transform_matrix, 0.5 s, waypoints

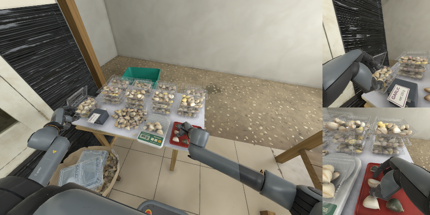R 545 32 23, 0 52 -85, 98 -18 -11, 17, tips 17 23 124, 26 70 125, 6 44 75, -13 40 67. L 424 613 146, 71 1 -71, -49 -71 -50, 32, tips 17 -22 124, 26 -70 125, 6 -71 125, -15 -71 121. Base. Head 16 46. Camera 128 22 660, 67 19 -72, 28 -96 0
right matrix: 0.213 0.977 0.004 0.545 0.832 -0.183 0.524 0.032 0.513 -0.108 -0.852 0.023; gripper: 0.017; thumb: 0.017 0.023 0.124; index: 0.026 0.070 0.125; middle: 0.006 0.044 0.075; ring: -0.013 0.040 0.067
left matrix: 0.510 -0.490 0.707 0.424 -0.702 -0.712 0.013 0.613 0.497 -0.503 -0.707 0.146; gripper: 0.032; thumb: 0.017 -0.022 0.124; index: 0.026 -0.070 0.125; middle: 0.006 -0.071 0.125; ring: -0.015 -0.071 0.121
base: 0.000 0.000 0.000
head: 0.279 0.801

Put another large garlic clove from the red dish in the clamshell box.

right matrix: 0.213 0.977 0.006 0.545 0.831 -0.184 0.525 0.032 0.514 -0.106 -0.851 0.015; gripper: 0.011; thumb: 0.017 0.028 0.124; index: 0.026 0.064 0.125; middle: 0.006 0.043 0.074
left matrix: 0.502 -0.493 0.710 0.424 -0.712 -0.702 0.016 0.613 0.491 -0.514 -0.704 0.145; middle: 0.006 -0.072 0.125; ring: -0.015 -0.072 0.121
head: 0.277 0.801
